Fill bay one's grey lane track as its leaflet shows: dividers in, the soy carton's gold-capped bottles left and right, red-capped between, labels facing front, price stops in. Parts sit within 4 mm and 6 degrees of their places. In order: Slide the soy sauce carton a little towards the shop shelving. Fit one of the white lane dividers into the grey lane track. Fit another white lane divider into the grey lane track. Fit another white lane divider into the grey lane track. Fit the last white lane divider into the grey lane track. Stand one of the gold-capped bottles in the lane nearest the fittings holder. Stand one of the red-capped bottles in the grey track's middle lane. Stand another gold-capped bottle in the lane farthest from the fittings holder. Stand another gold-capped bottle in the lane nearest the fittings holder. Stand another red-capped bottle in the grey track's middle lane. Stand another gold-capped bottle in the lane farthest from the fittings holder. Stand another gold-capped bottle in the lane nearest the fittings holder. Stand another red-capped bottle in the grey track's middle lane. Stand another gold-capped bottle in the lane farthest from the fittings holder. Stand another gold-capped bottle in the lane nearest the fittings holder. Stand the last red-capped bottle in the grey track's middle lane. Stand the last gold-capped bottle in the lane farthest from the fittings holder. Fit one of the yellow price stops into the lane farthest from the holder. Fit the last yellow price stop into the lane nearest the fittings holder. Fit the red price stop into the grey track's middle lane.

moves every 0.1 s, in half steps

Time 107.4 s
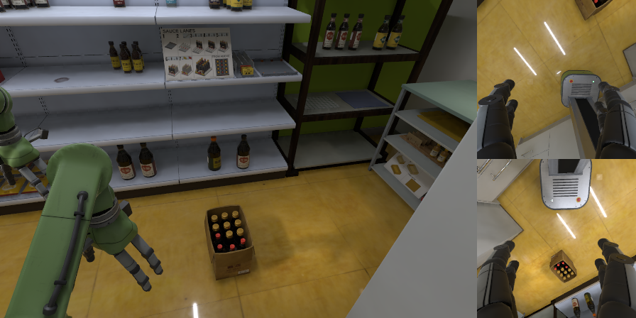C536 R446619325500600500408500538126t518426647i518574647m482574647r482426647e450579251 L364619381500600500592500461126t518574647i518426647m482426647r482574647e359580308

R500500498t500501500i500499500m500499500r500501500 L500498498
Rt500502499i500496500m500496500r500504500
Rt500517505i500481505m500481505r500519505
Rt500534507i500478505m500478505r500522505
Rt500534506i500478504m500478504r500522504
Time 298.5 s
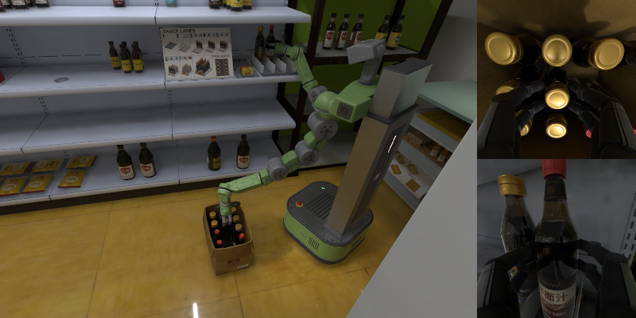C536 R555605739439500579579500561057t518465646i518538646m482538646r482464646e630655644 L488804507500600500530500404039t519527647i518472646m482473646r482527646e557707515

R505494496
hold
Rm500449476r500548480
R503492497501502502500
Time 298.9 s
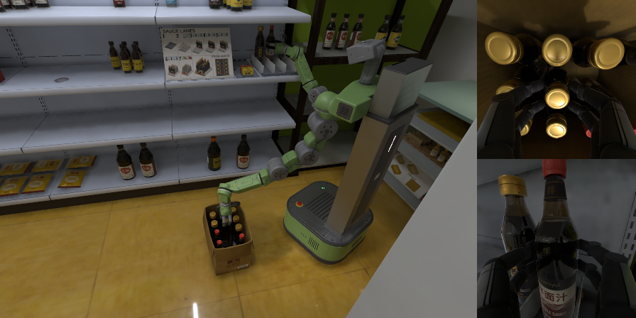C536 R555605739439500579579500561057t518465646i518538646m482538646r482464646e630656644 L488804507500600500530500404039t519527647i518472646m482473646r482527646e557707515

R503490497
R505490496500504500500
R505492496500504500500
hold
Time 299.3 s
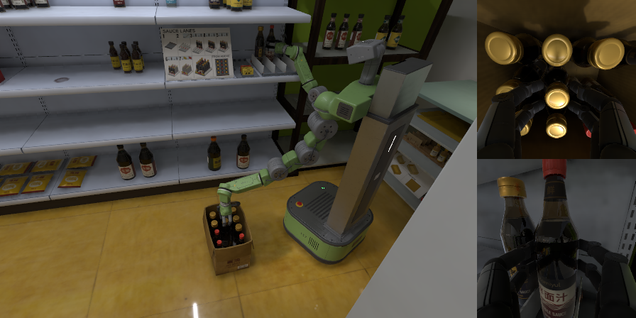C536 R556604739441499580580500559057t518464646i518538646m482538646r482464646e630655644 L488804507500600500530500404039t519527647i518472646m482473646r482527646e557707515

hold
hold
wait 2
R505490496
hold
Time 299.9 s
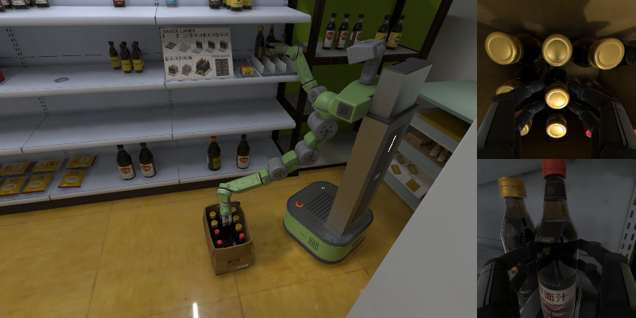C536 R555604739441499581581500559057t518464646i518538646m482538646r482464646e630655644 L488804507500600500530500404039t519527647i518472646m482473646r482527646e557707515

hold
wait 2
Re500496497
Re508484491 Le501504502
Re511476485 Le501508502
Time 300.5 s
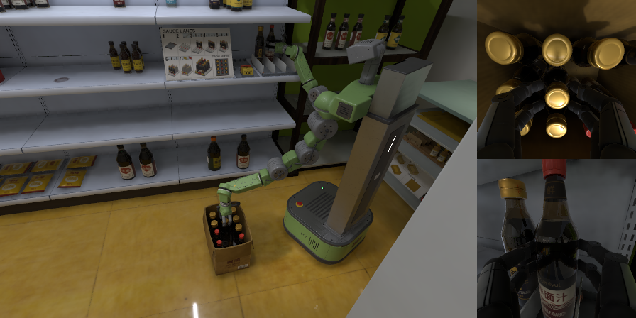C536 R555604739441499581581500559057t518464646i518538646m482538646r482464646e630654643 L488804507500600500530500404039t519527647i518472646m482473646r482527646e557707515

Re513474484 Le501508502
Re513470484 Le500504500
Re513468484 Le498504501
Le496494501
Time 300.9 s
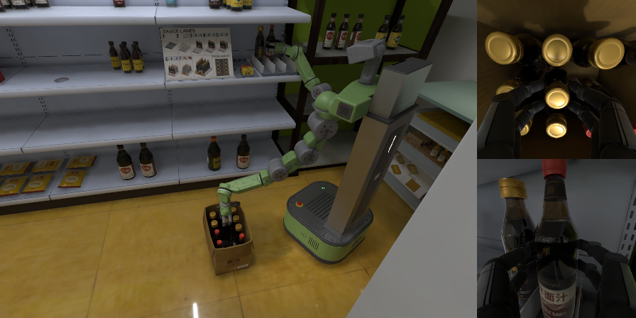C536 R555604739441499581581500559057t518464646i518538646m482538646r482464646e633648639 L488804507500600500530500404039t519527647i518472646m482473646r482527646e558708515

hold
hold
hold
hold
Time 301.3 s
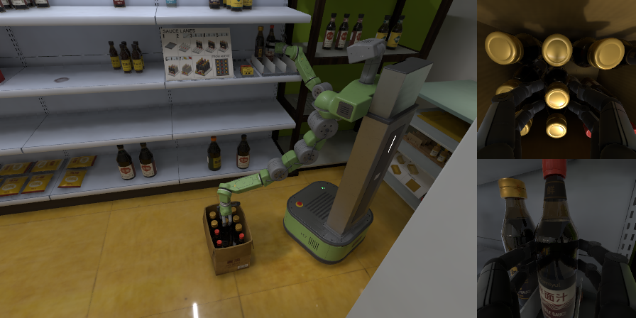C536 R555604739441499581581500559057t518464646i518538646m482538646r482464646e634648639 L488804507500600500530500404039t519527647i518472646m482473646r482527646e557707515

R503492500
R501494504499500498500
R501496507
R501498507499502498500
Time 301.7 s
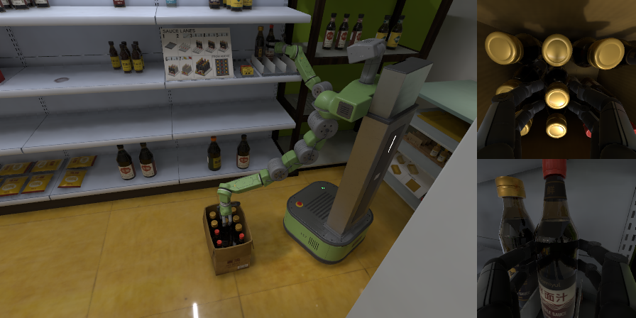C536 R555604740441501581581499559057t518464646i518538646m482538646r482464646e633646640 L488804507500600500530500404039t519527647i518472646m482473646r482527646e557707515

R501500504
R503502500500500500500
hold
hold
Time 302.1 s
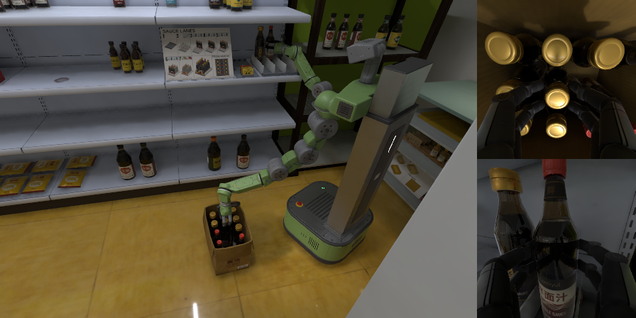C536 R555606741441501581581499559057t518464646i518538646m482538646r482464646e633646640 L488804507500600500530500404039t519527647i518472646m482473646r482527646e557707515

hold
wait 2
R503496497t500519496i500472494m500471493r500526494 Lt500494500i500505500m500505500r500495500
Rt500501500i500499500m500499500r500501500 Lt500489500i500510500m500511500r500489500
Rt500499500i500501500m500501500r500499500 Lt500488500i500511500m500512500r500488500
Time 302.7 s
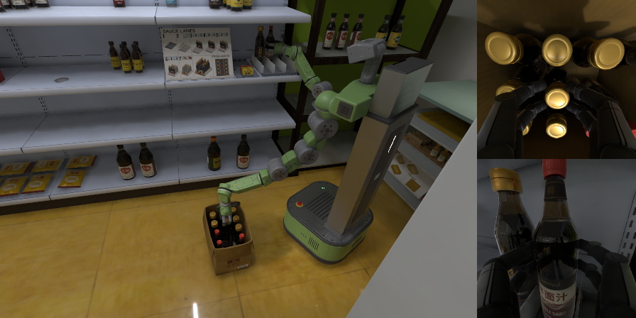C536 R555606741441501581581499559059t518464646i518539647m482539646r482464646e633646640 L488804507500600500530500404030t519522647i518476646m482477647r482523647e557707515

Rt500499500i500501500m500501500r500499500 Lt500495500i500510500m500506500r500494500
Rt500498500i500501500m500501500r500499500 Lt500501500i500504501m500500499r500501500
Rt500498500i500501500m500501500r500498500 Lt500492497i500509497m500512496r500488496
Rt500493500i500505500m500506500r500493500 Lt500477490i500527487m500530486r500469485
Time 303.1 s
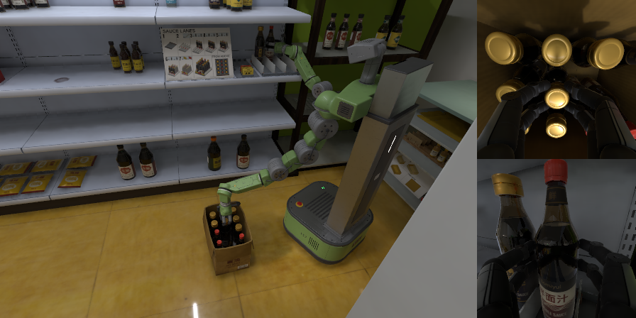C536 R555604741441501581581499559065t518461646i518541647m482541646r482461646e633646640 L488804507500600500530500404019t519518647i518483647m482483646r482519647e557707515

Rt500494500i500506500 Lt500466480i500541472m500543472r500454470
Ri500504500m500503500 Lt499465478i500544468m500546468r500453466
Ri500501500 Lt498468480i500543469m500545469r500454468
Rt500497501i500499500m500499500r500498501 Lt498471482i500542471r500455469
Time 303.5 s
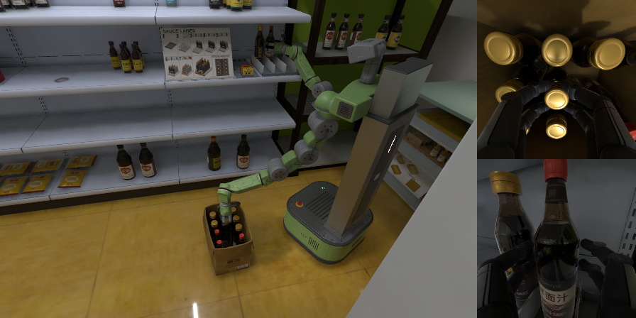C536 R555605741441501581581499559073t518457646i518546647m482545646r482456646e633646640 L488804507499600500530500404011t520512644i518485645m482484645r482517646e557707515

Li500543470m500545469r500454468
Rt500497501
Ri500499500
R506500495r500499500
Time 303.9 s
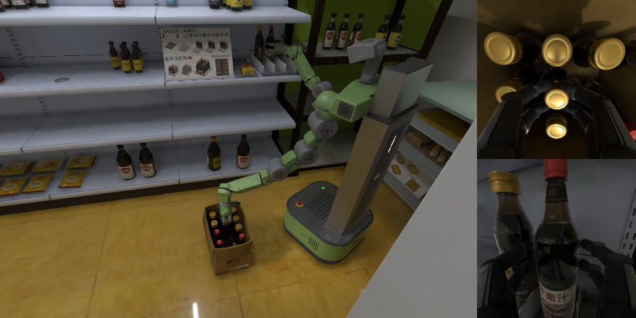C536 R555605741441501581581499559074t518455647i518545647m482545646r482455647e633646640 L488804507499600500530500404010t521512644i518485645m482484645r482517646e557707515

R514498486
R526496468 Li500542471m500544470r500455469
R539494450500500503500r500500499
R547492435t500501500r500501500 L500488500
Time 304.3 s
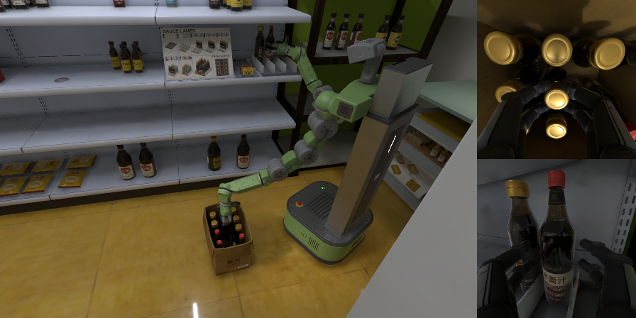C536 R560605733441500581581500559075t518454647i518545647m482545646r482455647e635652637 L488804507499600500530500404010t521511644i518485645m482484645r482517646e558707515

R552488421 L502478499
R551482411 L499458498
R549476402 L497438500t497473483i500541472m500543471r500456470
R548474398 L498412501
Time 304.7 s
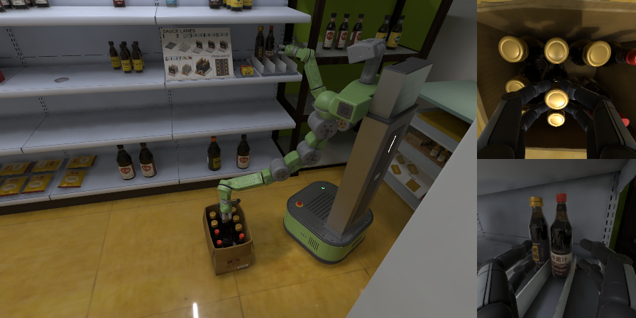C536 R570601713441500581581500559074t518455647i518545647m482545646r482456647e640660628 L488795507499600500530500404010t521511644i518485645m482484645r482517646e560707515

R548474395500500500500 L500398500
R548474395 L499388498
R547476396e499520462 L499384498
R545476395e486522473 L500380500
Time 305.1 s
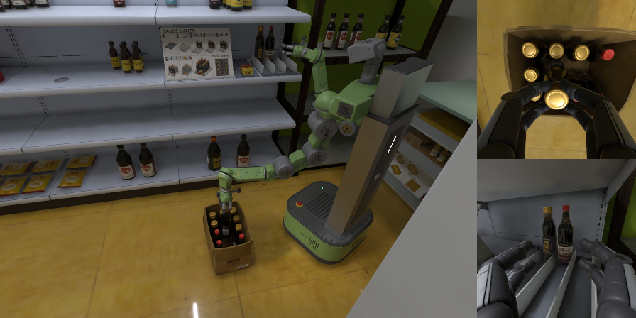C536 R579596691441499581581500559074t518455647i518545647m482545646r482456647e643665618 L488773506499600500530500404010t521511644i518485645m482484645r482517646e565704516

R545476395e477518475 L500380500
R538488396e481516464 L498380501e494472499
R527510395497498500500e483526454 L497382500e486460499
R506540407497494500500e492546450 L499382498e485450497
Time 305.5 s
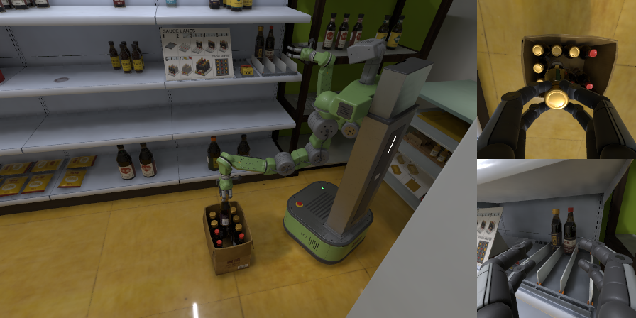C536 R585596671440500580580500560074t518455647i518545647m482545646r482456647e639670610 L488753507499600500529500404010t521511644i518485645m482484645r482517646e565698516

R484566425500490500500 L500380500e483442498
R468586443499490498500 L497390513e481444502
R460594452499490498500 L490406535502504499500e475446510
R457596455500488500500 L480434561502506499500e474452519
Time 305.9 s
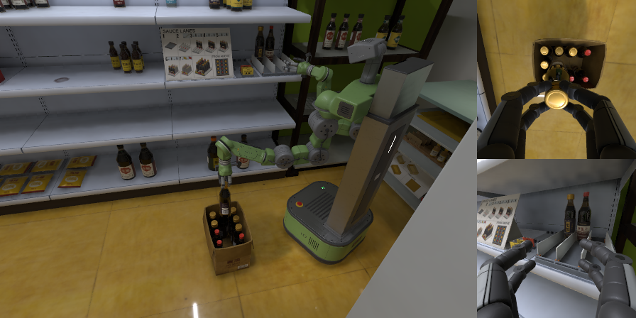C536 R579612657435500576576500565074t518455647i518545647m482545646r482456647e642685600 L487731510499600500529500404010t521511644i518485645m482484645r482517646e562687517

R459596456498488501500 L473464587502508499500
R459594456498488501500 L468482602500510500500
R459594456500488500500 L467490605500510500500
R459594456500490500500 L469490606501508502500
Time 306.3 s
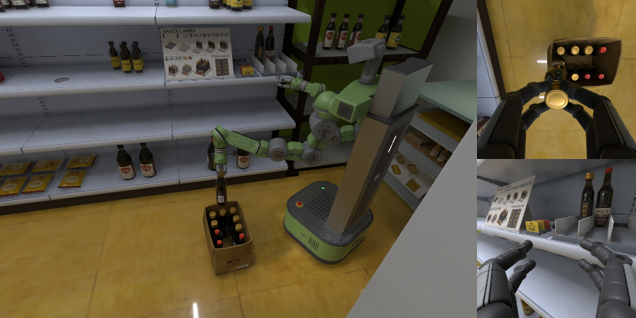C536 R568635646428500569569500572074t518455647i518545647m482545646r482456647e650700592 L480728532500600500522500402010t521511644i518485645m482484645r482517646e556682524

R459594456500490500500 L471488607501508502500
R459594456500488500500 L474486607501510502500
R459594456500488500500 L478486609501510502500
R460594455500488500500e543528483 L488484608501510502500
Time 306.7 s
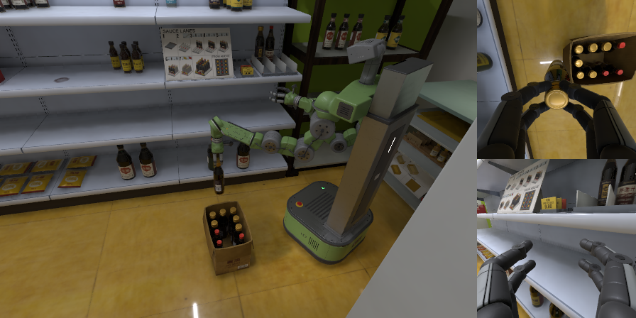C536 R560653638423500564564500577074t518455647i518545647m482545646r482456647e659709587 L475727552500600500516500401010t521511644i518485645m482484645r482517646e548677534

R460596455500490500500 L498480611501512502500
R459594456500490500500 L508478610501512502500
R457594455500488500500e512512495 L518476607501512502500e495488554
R457594455501488502500e512506495 L530474605501512502500e502490550
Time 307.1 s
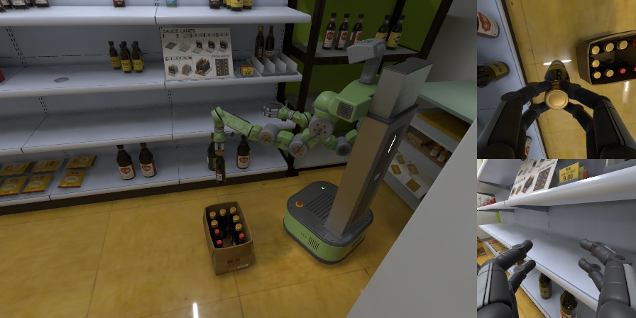C536 R549676627418501558558500582074t518455647i518545647m482545646r482456647e666714585 L476724579500600500506500400010t521511644i518485645m482484645r482517646e546673546

R460594455501490502500e513506497 L539472603501512502500e511484548
R460592455500490500500 L546470597501512502500e517480546
R460592455500490500500 L555470592501512502500
R459594456500490500500 L563470588502510499500
